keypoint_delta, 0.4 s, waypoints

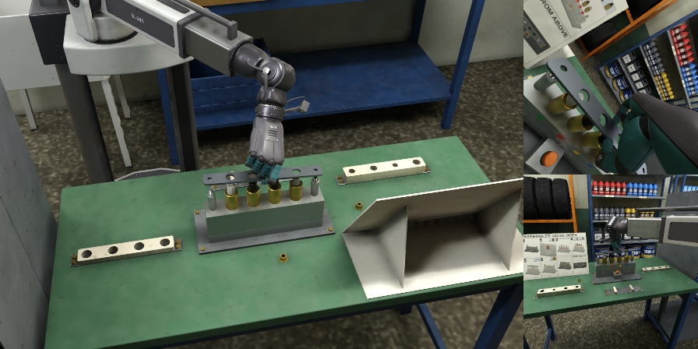R -13 845 908, -36 93 -7, 19 -1 -98, 8, tips 17 27 104, 17 68 105, 7 33 70, -8 29 65, -17 31 57. Base. Camera 1014, -1 68 74, 100 1 0

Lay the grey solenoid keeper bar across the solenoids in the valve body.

R501503500502500490498500506t501512495i502487494m500500500r500500499l500500501 B500500500
